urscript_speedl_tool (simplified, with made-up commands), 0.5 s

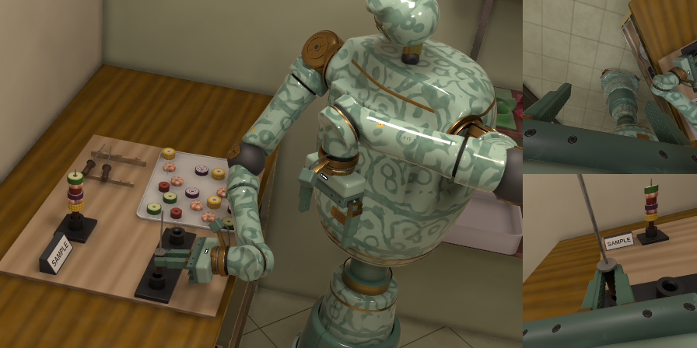R -87 1151 1406, -96 21 16, 17 0 99, 15. L 216 841 1172, 0 100 0, -59 0 81, 110. Base. Camera 1254, 6 54 84, 99 -12 0

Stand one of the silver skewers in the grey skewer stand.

right: speedl(in_tool([-0.060, 0.004, 0.015, -0.02, 0.00, -0.01]), a=5)
right: rq_move(255)
left: speedl(in_tool([0.000, 0.000, 0.000, 0.00, 0.00, 0.00]), a=5)
left: rq_move(0)
set_base([0.000, 0.000, 0.000])
